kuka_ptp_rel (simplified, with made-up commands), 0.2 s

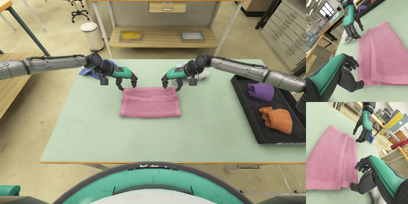R joints 68 40 -89 79 100 -40 -41, 520 -96 848, 0 2 -100, 38 93 2, 46, tips 15 17 124, 21 77 125, 4 77 125, -13 78 122, -28 80 109. L joints 81 42 -108 78 120 -32 -52, 527 133 845, 1 -3 -100, -40 92 -3, 46, tips 15 -16 124, 21 -78 125, 4 -77 125, -13 -78 122, -28 -80 110. Torso joints 327. Base. Head 0 54. Camera 93 0 1370, 54 0 -84, 0 -100 0

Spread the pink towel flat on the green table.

R: PTP_REL {A1 -1.17, A2 -3.41, A3 3.00, A4 -6.65, A5 5.37, A6 -6.15, A7 -12.28}
R: GRIP(46.2)
L: PTP_REL {A1 -2.98, A2 -2.49, A3 4.71, A4 -6.23, A5 3.54, A6 -7.80, A7 -11.21}
